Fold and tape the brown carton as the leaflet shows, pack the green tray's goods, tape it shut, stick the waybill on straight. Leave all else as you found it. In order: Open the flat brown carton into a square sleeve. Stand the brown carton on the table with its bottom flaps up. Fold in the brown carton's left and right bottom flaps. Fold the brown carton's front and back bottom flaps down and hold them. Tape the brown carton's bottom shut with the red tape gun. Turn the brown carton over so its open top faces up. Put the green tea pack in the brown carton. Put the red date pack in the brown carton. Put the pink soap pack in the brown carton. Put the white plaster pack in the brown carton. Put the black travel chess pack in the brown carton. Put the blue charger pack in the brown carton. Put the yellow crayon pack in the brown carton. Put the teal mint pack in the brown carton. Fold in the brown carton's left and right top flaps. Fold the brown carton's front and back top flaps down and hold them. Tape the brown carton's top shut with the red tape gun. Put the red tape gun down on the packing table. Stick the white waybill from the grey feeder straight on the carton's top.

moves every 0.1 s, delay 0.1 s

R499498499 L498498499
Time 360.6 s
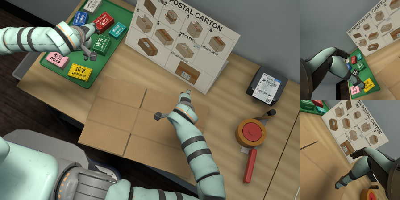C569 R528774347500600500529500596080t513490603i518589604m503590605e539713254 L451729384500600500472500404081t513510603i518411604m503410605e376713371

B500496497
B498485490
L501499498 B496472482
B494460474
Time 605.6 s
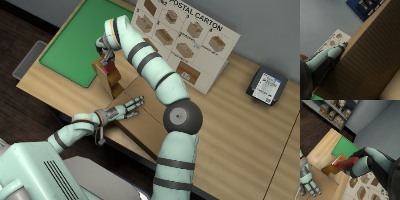C569 R467729371514598483430522568018t514527603i518558606m503558605e522676304 L478797347537590524425544450025t545413562i523380581m504371586e385776286

R513483487505500505500
R515485485506500506500 Lm499512511
R516487485506500507500
R516489485506500508500
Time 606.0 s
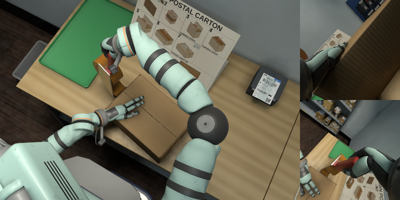C569 R472723367503600494428507569017t513526604i518556606m504556605e538675298 L479797347537590524425544450025t545413562i522380581m504371586e384775286

R516492484506500508500t501521492i499480492m500487495
R517496484506500507500
R517497484506500507500i499483493
R516497484506500507500
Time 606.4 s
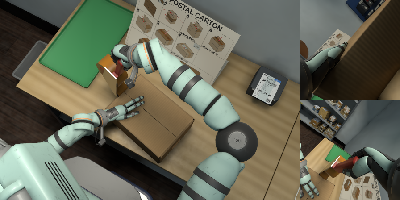C569 R479721361491599504428490569017t512525604i518554605m503555605e552678289 L479797347537590524425544450025t545413562i522380581m503371586e384775286

R516497484505500506500 Lt499500500
R516499485504500505500
R515500485503500504500
R514500487503500503500 L498505500t500500501i500506506m500512511
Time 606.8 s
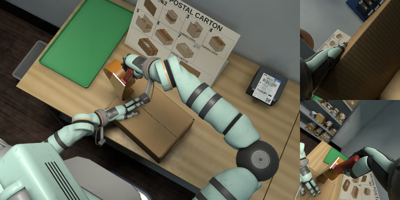C569 R486721354482598512430479568017t512525604i518554605m503554605e562682280 L479797347537590524425544450024t544412562i522380581m503371586e384775286

R509500491 L498494500e498499511
R504499495 L498482500e498499515
R501498498500499501500 L497481499t499499500m501510509e500499509
R500498497 L497485496t502500500i501497498m501502502
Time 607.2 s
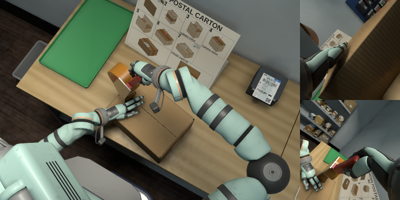C569 R490721351480597514430476568017t512525604i517554605m503554605e565683276 L478792347535591523424542450017t544412563i522385587m503381595e383775289

R501499496 L496490491499502501500i500495495m500493494
R502499496 L495494484500505501500m500491492
R502499496 L490497470500510500500t501500500i500499498m500492492
R502499497 L486500458500513500500i500501500m500495494
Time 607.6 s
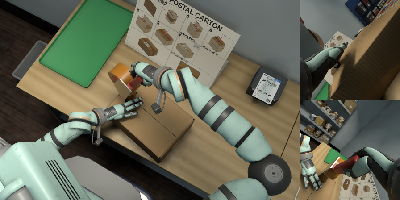C569 R491722350480597514430476567017t512525604i517554605m503554605e566683275 L477789342535591521421541454021t547413563i522382584m504375590e378774288

R501499497 L490502461500510500500t499500500i501497497
R501499496 L496506469
R502499496 L499513483499502500500t500500499
R503499497 L500518494t501500500i500500499
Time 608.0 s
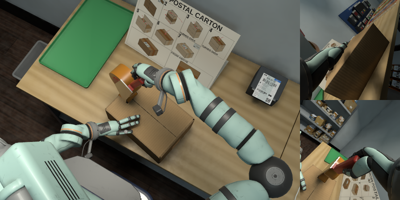C569 R492722349480597514430475567017t512525604i517554605m503554605e567683274 L473791327537591517416541463024t546413563i523381583m504372585e371772282

R503499498 L500519499i500500499
R502499497 L500515500500500500500
R501499497500501500500 L499510499i500500499
Li500503503m500501502
